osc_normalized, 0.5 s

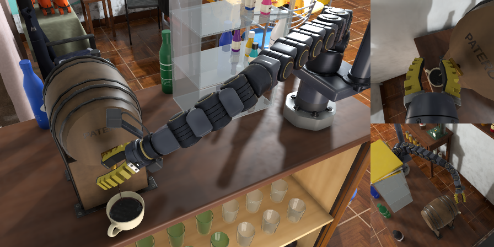R 697 161 234, 75 -35 -56, -42 -91 -1, 33. Camera 740 589 688, -33 -69 -65, -90 44 -1

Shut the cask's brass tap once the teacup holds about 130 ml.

[0.000, -0.030, 0.000, 0.000, 0.000, 0.000, 0.30]
